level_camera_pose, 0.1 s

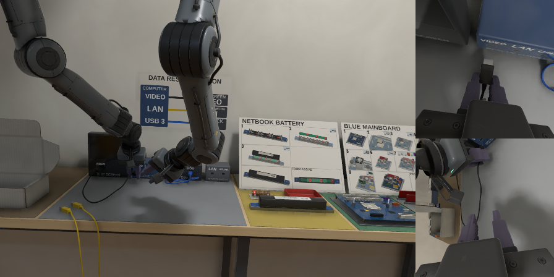R -172 310 913, -65 54 54, 70 69 16, 27. L -263 374 1098, -1 90 44, 100 0 3, 19. Base. Camera 411, 1 19 98, 100 -5 0
R457577478435554554570569516027 L434593525499590544600500503019 B500500500

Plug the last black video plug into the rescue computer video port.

L434593528499590544600500503000
